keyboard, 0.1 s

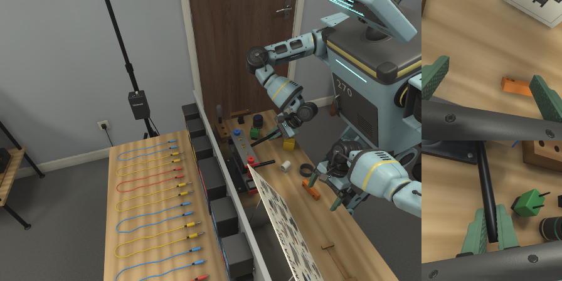R 195 850 920, -66 74 16, -39 -51 77, 13. L 327 850 582, -23 97 -11, -42 0 91, 106. Base. Camera 937, -6 68 73, 100 9 0

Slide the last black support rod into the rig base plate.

R> d2 f8 s18 k5 e1 j3 x13
